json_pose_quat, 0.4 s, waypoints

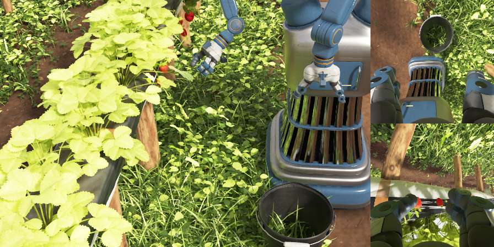R 105 -529 641, 46 -67 -59, 85 53 7, 49, tips 0 -37 116, 15 35 117, -15 35 117. L 439 -86 744, 0 0 -100, 0 -100 0, 115, tips 0 72 116, 15 -71 117, -15 -71 117. Camera 1738 -266 1621, -78 -16 -61, -15 99 -7
{"right": {"position": [0.105, -0.529, 0.641], "rotation": [0.412, 0.445, 0.771, -0.194], "gripper": 0.049, "thumb": [0.000, -0.037, 0.116], "index": [0.015, 0.035, 0.117], "middle": [-0.015, 0.035, 0.117]}, "left": {"position": [0.439, -0.086, 0.744], "rotation": [0.000, 1.000, 0.000, 0.000], "gripper": 0.115, "thumb": [0.000, 0.072, 0.116], "index": [0.015, -0.071, 0.117], "middle": [-0.015, -0.071, 0.117]}}

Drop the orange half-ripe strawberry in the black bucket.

{"right": {"position": [0.103, -0.579, 0.621], "rotation": [0.544, 0.489, 0.620, -0.286], "gripper": 0.050, "index": [0.015, 0.036, 0.117], "middle": [-0.015, 0.036, 0.117]}}
